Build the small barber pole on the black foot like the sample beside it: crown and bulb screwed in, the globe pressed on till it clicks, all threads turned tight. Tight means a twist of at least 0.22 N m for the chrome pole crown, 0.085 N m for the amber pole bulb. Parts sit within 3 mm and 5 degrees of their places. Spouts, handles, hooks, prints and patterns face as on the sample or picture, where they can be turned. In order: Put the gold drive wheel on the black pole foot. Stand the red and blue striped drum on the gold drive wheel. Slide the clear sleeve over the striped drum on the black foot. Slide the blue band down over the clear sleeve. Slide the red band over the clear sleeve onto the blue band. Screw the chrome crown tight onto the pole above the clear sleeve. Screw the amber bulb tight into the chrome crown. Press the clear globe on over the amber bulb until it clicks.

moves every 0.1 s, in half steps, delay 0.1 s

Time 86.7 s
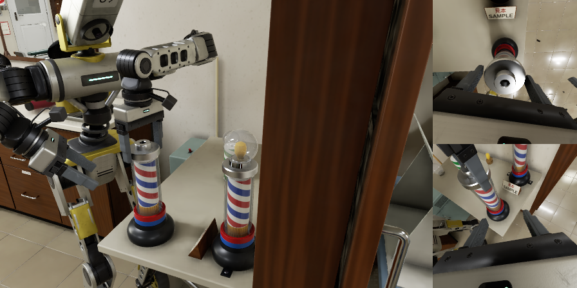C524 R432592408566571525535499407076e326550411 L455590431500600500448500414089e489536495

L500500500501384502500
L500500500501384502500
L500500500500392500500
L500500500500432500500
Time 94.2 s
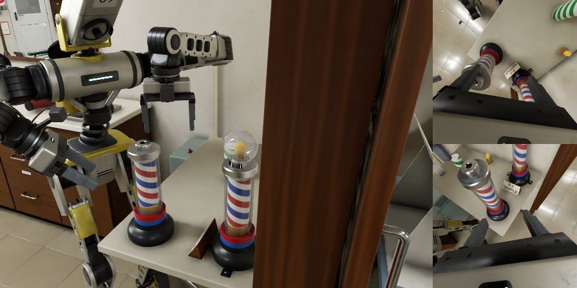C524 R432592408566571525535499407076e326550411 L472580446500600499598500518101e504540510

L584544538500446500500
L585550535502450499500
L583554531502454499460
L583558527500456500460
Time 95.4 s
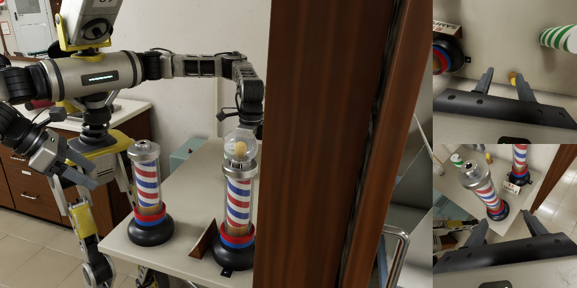C524 R432592408566571525535499406076e326549411 L526616464500600500537500593048e517558536

L576562517500464500500
L564552515500470500500
L548538511499478498500
L530524505499486498500
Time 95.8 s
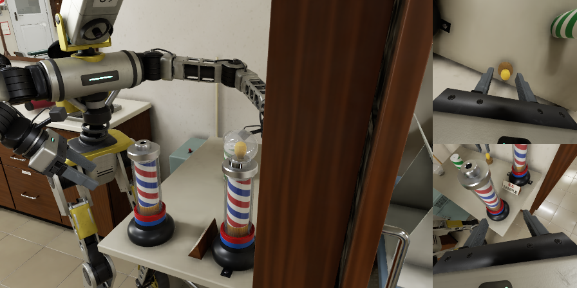C524 R432592408566571525535499406076e326549411 L542629468499600500512500599048e517564535

L517514503
L507504501500498500500
hold
hold
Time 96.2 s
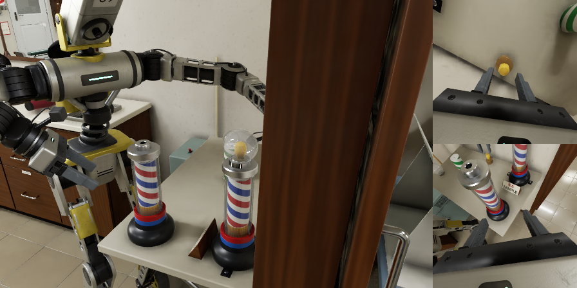C524 R432592408566571525535499406076e326549411 L546633469500600500506500600048e516566533

hold
L500516500
L501532497
L499536498502500499500
L499528498
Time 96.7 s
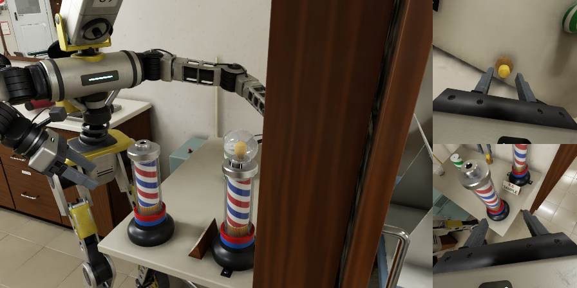C524 R432592408566571525535499407076e326549411 L546636469500600500506500600048e516567533

L499518498
L500510500
L501504502
hold
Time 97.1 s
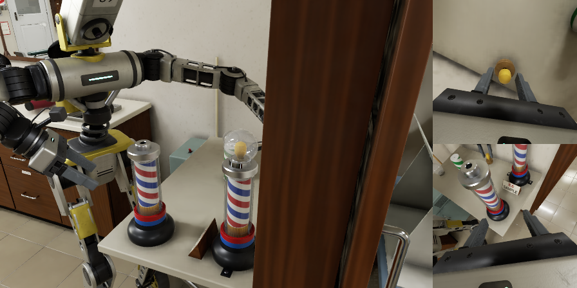C524 R432592408566571525535499407076e326549411 L546640468500600500506500600048e515569531

L500500500500500500473
hold
hold
hold
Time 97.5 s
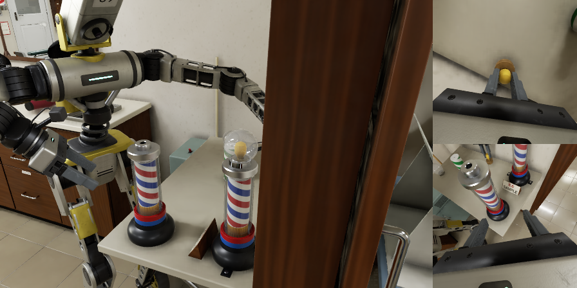C524 R432592408566571525535499407076e326549411 L546640468500600500506500600025e515569531

hold
L502500499500500500496
hold
L500500500
hold
L500496500
L500472500500498500500
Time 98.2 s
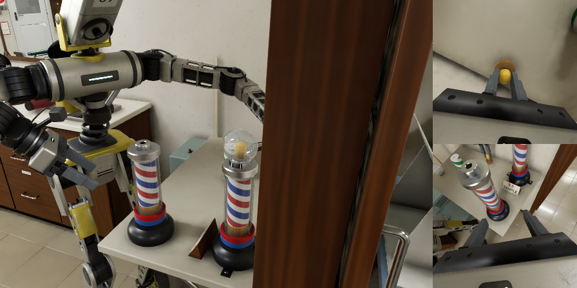C524 R432592408566571525535499407076e326549411 L546640468500600500506500600025e515569531

L495446498499492498500e507468510
L469430487500468500500
L441428476500442500500
L428428469500428500500
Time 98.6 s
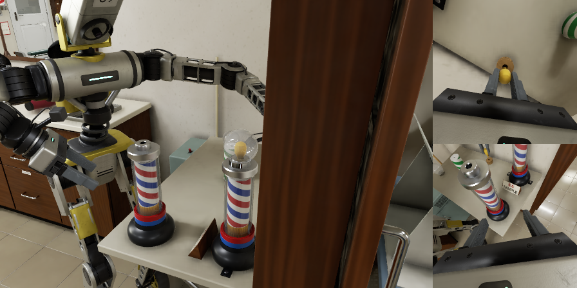C524 R432592408566571525535499407076e326549411 L544631467500600500495500600025e516564533

L425428471498422501500
L424430469499420503500
L423430468501420502500
L423430468501420502500
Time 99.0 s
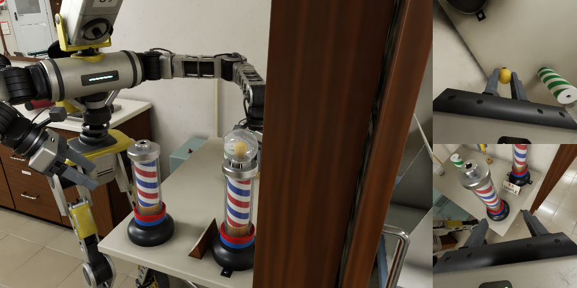C524 R432592408566571525535499407076e326549411 L528615461501600500443501582025e516557532

L423430468500420500500
L424432469500420500500e485458467
L423432468500418500500
L423432468498416501500
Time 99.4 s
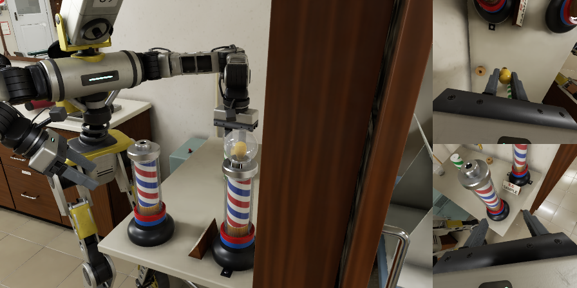C524 R432592408566571525535499407076e326549411 L511600454501600500407501537025e514549526

L421434469498414501500
L420436467501408502500
L418438468501404502500
L420444467500400500500
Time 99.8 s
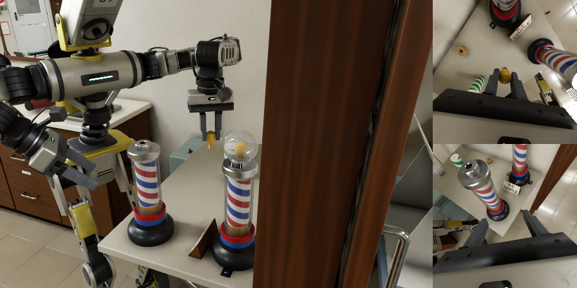C524 R432592408566571525535499407076e326549411 L494586447500600500404500474025e508541517

L423450468500398500500
L425458469500396500500
L426464470498396501500e454462463
L432474472498396501500e454462467
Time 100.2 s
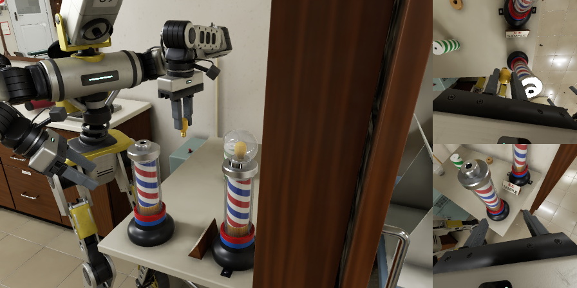C524 R432592408566571525535499406076e326549411 L477575440501600500447501415025e499532507

L437482474500396500500
L440490475500396500500
L443496477498400501500
L455506483498418501500
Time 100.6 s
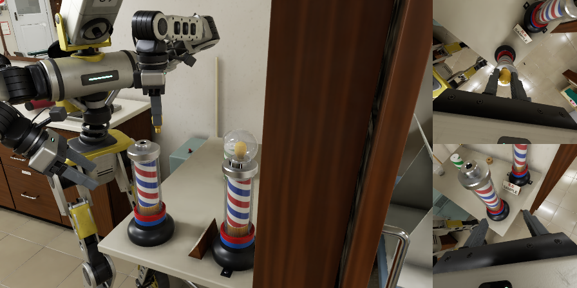C524 R432592408566571525535499407076e326549411 L463570434501600500521500402025e489525500

L469516487501438502500
L482520491501464502500
L494516496500486500500
L500510500
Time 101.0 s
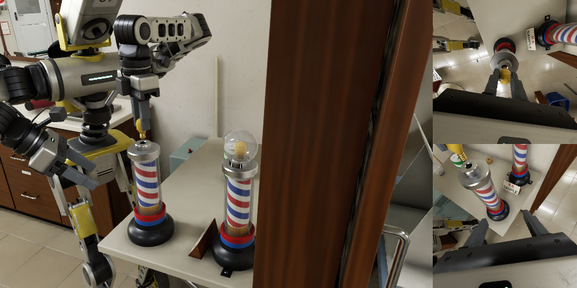C524 R432592408566571525535499407076e326549411 L456573431500600500563500423025e484524497

hold
hold
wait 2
L501504502
L501506502498498501500
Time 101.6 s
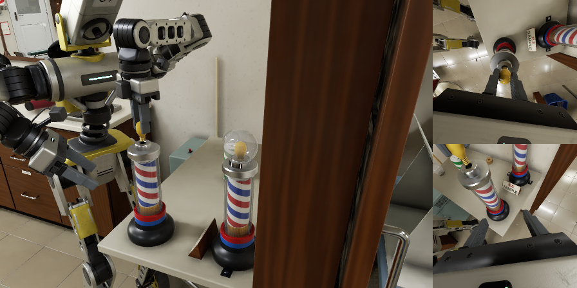C524 R432592408566571525535499407076e326549411 L456574431500600500564500423025e484525497

L500510500
L500510500500500500500
L500510500
L500508500
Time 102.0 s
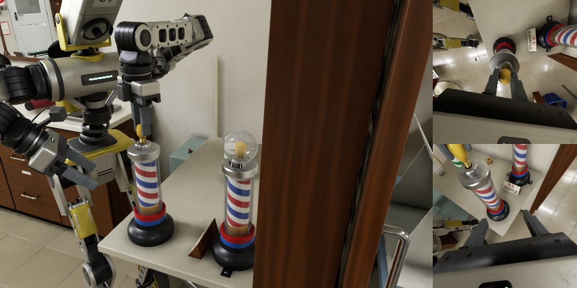C524 R432592408566571525535499406076e326549411 L456576431500600500565500424025e485525497

hold
hold
L500504500500518500500
L500504500500542500500
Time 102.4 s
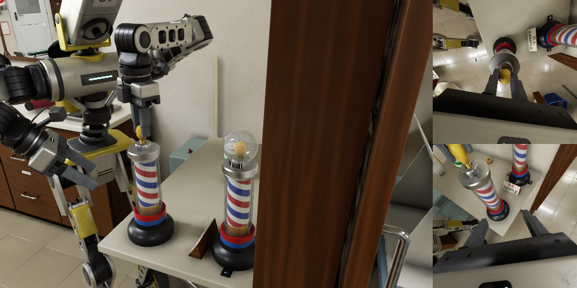C524 R432592408567571525535499406076e326549411 L455577431500600500564500423025e485526497

L500504500500574500500
L500504500500600500500
L500504500500614500500
L499504498500616500500
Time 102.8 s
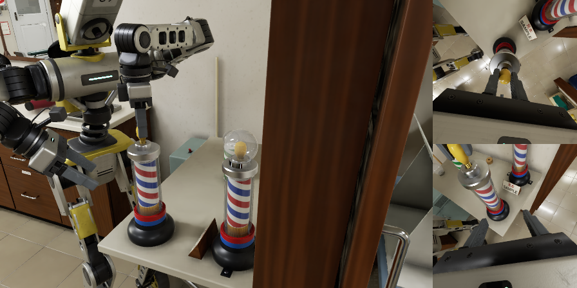C524 R432592408566571525535499406076e326549411 L455577431500600500520500402025e486528496

L499504498500614500500
L499504498499614498500
L499504498500616500500
L499504498500616500500
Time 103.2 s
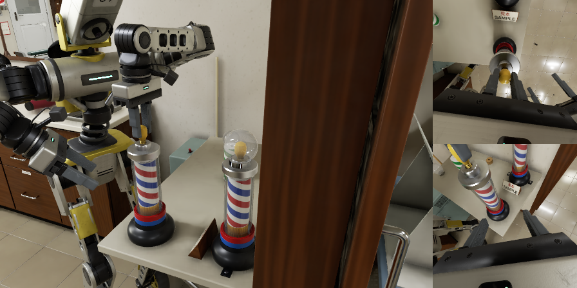C524 R432592408566571525535499407076e326549411 L455577431500600500440500420025e487532495

L499504498500616500500
L499504498500616500500
L499504498500616500500
L499504498500614500500
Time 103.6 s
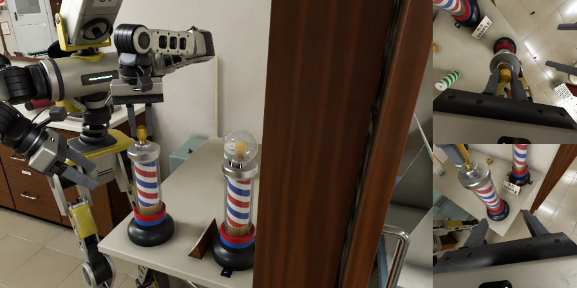C524 R432592408566571525535499407076e326549411 L455577431500600500400500492025e488535494

L497504499499614498500
L498504501497616499500
L500504500500616500500
L498504501500616500500
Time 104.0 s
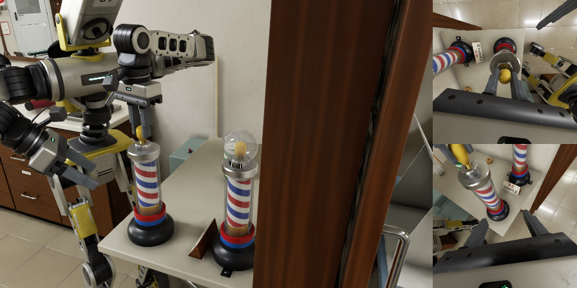C524 R432592408566571525535499407076e326549411 L455577431500600500427500569025e488537493

L498504501500616500500
L498504501500616500500e500502500
L498504501500614500500e500490504
L500504500500614500500
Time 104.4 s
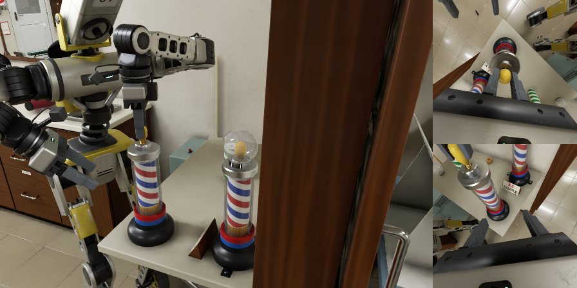C524 R432592408566571525535499407076e326549411 L455577431500600500503500600025e488539493

L500504500500616500500
L500504500500616500500
L500504500500616500500e504506503
L500504500499616498500e501488506
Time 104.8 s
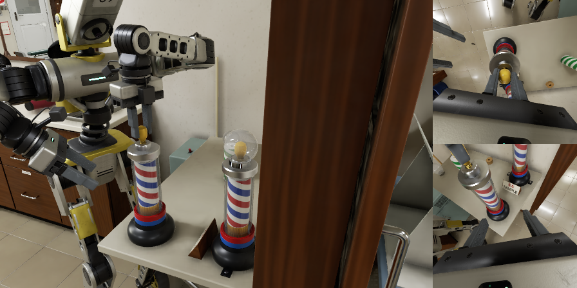C524 R432592408566571525535499406076e326549411 L455577431500600500577500564025e488539493

L500504500499616498500
L500504500500608500500
L500504500500568500500
L500504500500526500500
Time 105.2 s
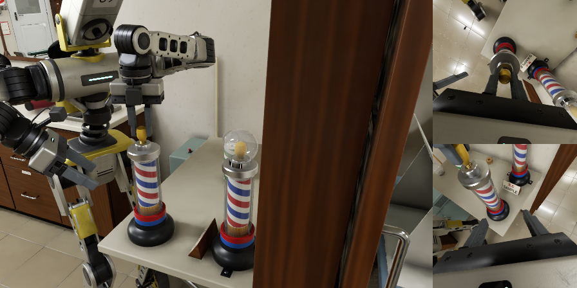C524 R432592408566571525535499406076e326549411 L455577431500600500599500487025e489539493

hold
hold
L500504500500482500510
L499504498500458500500
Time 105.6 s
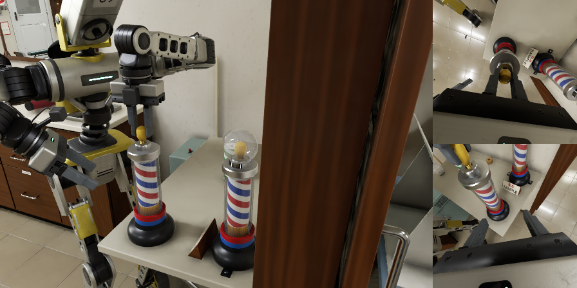C524 R432592408566571525535499406076e326549411 L455577431500600499597500476025e489539493

L499502498500426500500
L499500498500400500500
L500500500500388500500
L500500500501386502500e498482505
